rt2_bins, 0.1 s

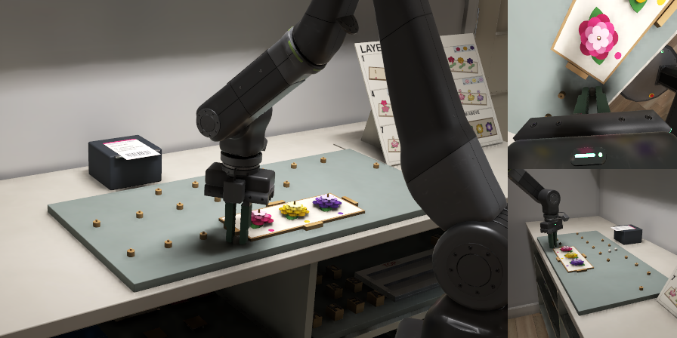R 465 -192 31, 0 0 -100, -100 -2 0, 13. Base. Camera 119 992 597, 25 -91 -34, -96 -28 5

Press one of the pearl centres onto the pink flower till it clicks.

0 128 127 132 128 128 130 254 128 128 128
